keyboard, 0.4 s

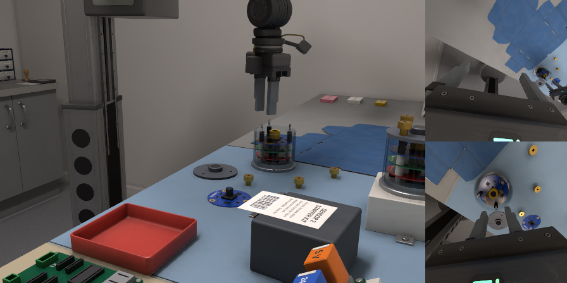R 119 168 922, 0 100 0, 44 0 -90, 38. L 355 -118 1329, 0 100 0, -18 0 -98, 110. Base. Camera 1130, 0 26 97, 100 -1 0

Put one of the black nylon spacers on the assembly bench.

R> f33 w1 x20
